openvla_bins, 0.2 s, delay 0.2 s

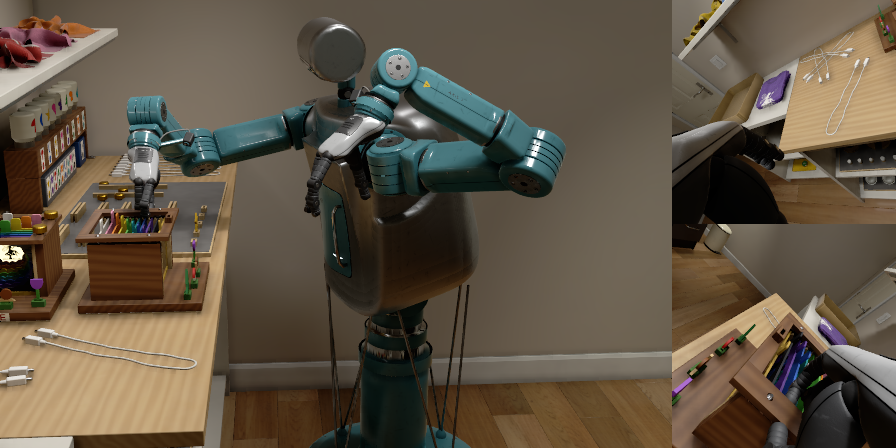R -370 -12 1766, -5 98 22, 5 22 -97, 10, tips 18 30 106, 18 66 108, 6 45 62. L 5 -39 1452, 0 95 30, 73 -20 65, 96, tips 15 12 123, 21 -106 124, 4 -106 125. Base. Camera 638, 1 -96 -30

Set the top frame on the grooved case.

128 128 128 128 128 128 30 128 124 129 128 132 130 128 128 128 128 128 128 128 128 128 255 128 128 128 128 128 128 128 128 128 128 128 128
